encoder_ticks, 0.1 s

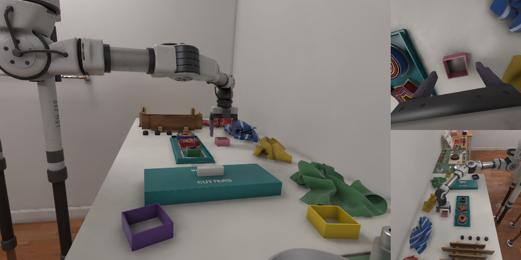R joints -29 92 -102 54 -81 81 -32, 625 552 52, 0 0 -100, 91 41 0, 90. Torso joints 637. Base. Camera 727 -426 272, -22 95 -21, 97 23 4
1721,3098,882,2660,1131,2971,1680,90,637,0,0,2048

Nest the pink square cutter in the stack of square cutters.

1718,3081,875,2655,1123,2956,1679,67,637,0,0,2048
